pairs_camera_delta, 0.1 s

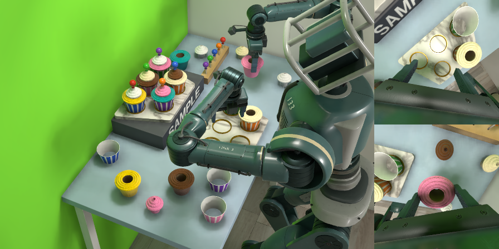R 249 -241 1965, 2 69 73, -2 -72 69, 84. L 139 -30 1765, 0 54 84, 97 -19 12, 90. Base. Camera 1381, -2 -70 -72

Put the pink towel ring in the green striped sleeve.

R: position x=-23 y=+22 z=-33 rotation rx=-0.5 ry=+0.9 rz=+1.2 grip=-3 | L: position x=-10 y=+38 z=-39 rotation rx=-4.5 ry=-4.0 rz=-5.8 | base forward=+0 left=+0 turn_left=+0.0
